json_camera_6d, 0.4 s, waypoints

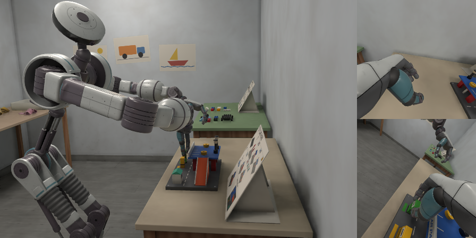R 29 164 1832, 5 98 21, 14 -21 97, 22, tips 21 36 153, 30 79 154, 6 78 155. L 116 11 2143, 10 86 -51, -99 6 -9, 49, tips 21 -23 153, 30 -93 155, 6 -93 154. Base. Camera 601, -4 -98 -20
{"right": {"position": [0.029, 0.164, 1.832], "rotation": [-0.989, 0.015, 0.144, 0.138, -0.211, 0.968], "gripper": 0.022, "thumb": [0.021, 0.036, 0.153], "index": [0.030, 0.079, 0.154], "middle": [0.006, 0.078, 0.155]}, "left": {"position": [0.116, 0.011, 2.143], "rotation": [0.047, -0.514, -0.857, -0.994, 0.061, -0.092], "gripper": 0.049, "thumb": [0.021, -0.023, 0.153], "index": [0.030, -0.093, 0.155], "middle": [0.006, -0.093, 0.154]}, "base": [0.000, 0.000, 0.000]}

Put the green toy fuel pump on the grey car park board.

{"right": {"position": [0.029, 0.175, 1.834], "rotation": [-0.988, 0.019, 0.153, 0.146, -0.216, 0.966], "gripper": 0.007, "thumb": [0.022, 0.049, 0.150], "index": [0.030, 0.072, 0.152], "middle": [0.006, 0.071, 0.153]}, "left": {"position": [0.116, 0.011, 2.143], "rotation": [0.047, -0.513, -0.857, -0.994, 0.061, -0.092], "gripper": 0.049, "thumb": [0.021, -0.023, 0.153], "index": [0.030, -0.092, 0.155], "middle": [0.006, -0.092, 0.154]}, "base": [0.000, 0.000, 0.000]}
